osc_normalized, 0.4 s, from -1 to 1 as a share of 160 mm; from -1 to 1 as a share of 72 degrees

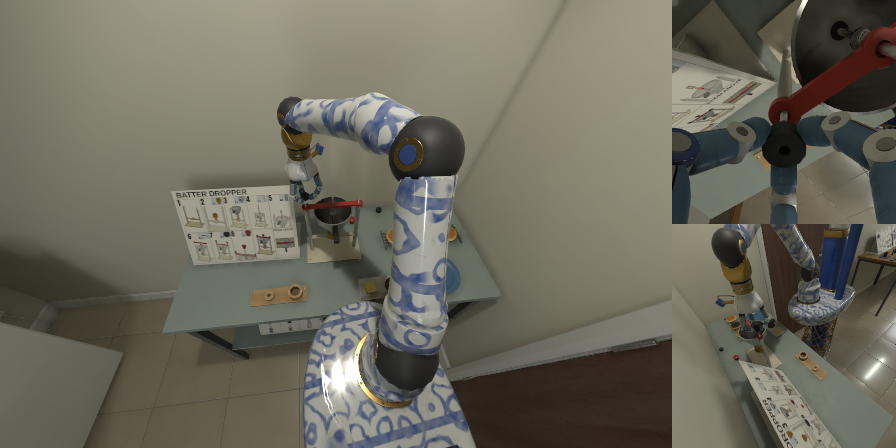R 529 126 316, 1 1 -100, -96 -28 -2, 20, tips 0 -18 145, 16 9 145, -15 9 145. Base. Camera 14 135 806, 61 -13 -78, -21 -98 0

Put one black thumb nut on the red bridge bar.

[0.002, 0.004, -0.099, -0.001, -0.004, 0.000, 0.67, 0.000, 0.000, 0.000, 0.000, 0.000, 0.000, 0.000, 0.000, 0.000, 0.000, 0.000, 0.000]
